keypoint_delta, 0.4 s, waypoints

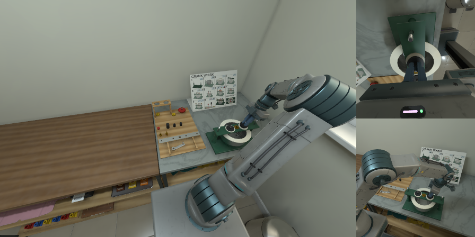R 407 532 481, -29 96 -6, 22 0 -98, 9. Base. Head -14 46. Camera 697, 0 72 70, 100 0 0

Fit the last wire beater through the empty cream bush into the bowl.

R500508500502500491498500509 B500500500
